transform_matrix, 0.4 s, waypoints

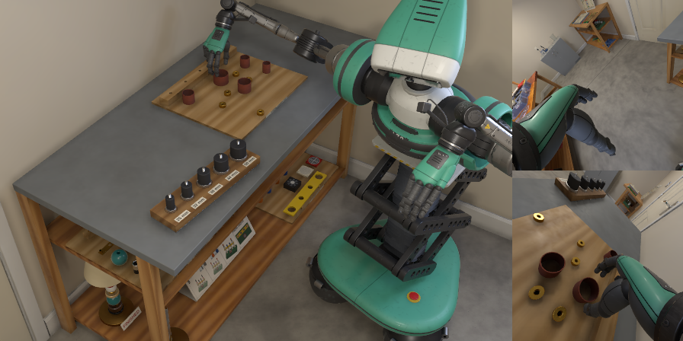R 179 -753 74, 0 -1 -100, 94 35 0, 66, tips 15 6 125, 24 87 126, 6 87 125, -10 40 66, -21 39 59. L 441 249 308, 0 0 -100, -100 0 0, 96, tips 15 12 123, 21 -106 124, 4 -106 125, -13 -107 122, -28 -104 102. Base. Camera 1440 750 1337, -52 -54 -67, -73 69 1
right matrix: -0.347 0.938 0.000 0.179 0.938 0.347 -0.009 -0.753 -0.009 -0.003 -1.000 0.074; gripper: 0.066; thumb: 0.015 0.006 0.125; index: 0.024 0.087 0.126; middle: 0.006 0.087 0.125; ring: -0.010 0.040 0.066; little: -0.021 0.039 0.059
left matrix: 0.000 -1.000 -0.001 0.441 -1.000 0.000 0.000 0.249 0.000 0.001 -1.000 0.308; gripper: 0.096; thumb: 0.015 0.012 0.123; index: 0.021 -0.106 0.124; middle: 0.004 -0.106 0.125; ring: -0.013 -0.107 0.122; little: -0.028 -0.104 0.102
base: 0.000 0.000 0.000

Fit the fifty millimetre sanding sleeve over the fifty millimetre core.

right matrix: -0.338 0.941 -0.006 0.178 0.941 0.338 -0.009 -0.751 -0.007 -0.009 -1.000 0.043
left matrix: 0.000 -1.000 0.000 0.441 -1.000 0.000 0.000 0.250 0.000 0.000 -1.000 0.308
